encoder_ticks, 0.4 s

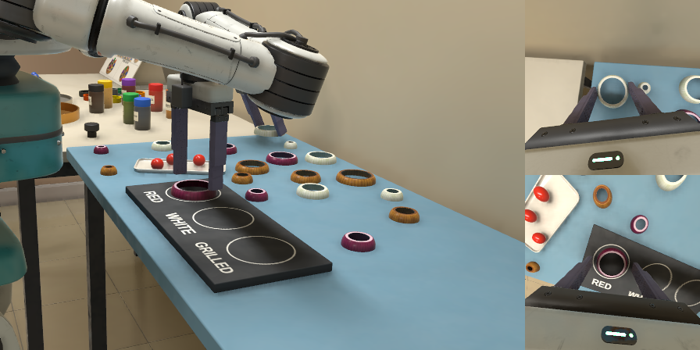R joints 72 26 -78 114 76 -99 79, 373 -66 46, 1 1 -100, 10 -100 -1, 95. L joints 71 14 -52 38 43 -68 23, 755 241 36, 47 4 -88, 8 -100 0, 75. Torso joints 381. Camera -146 -954 361, 57 77 -29, 81 -58 5
2862,2347,1162,3342,2911,917,2947,95,2852,2210,1452,2485,2532,1278,2307,75,381

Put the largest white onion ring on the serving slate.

2903,2348,1186,3244,2895,931,2822,95,2866,2230,1467,2509,2565,1255,2229,74,381
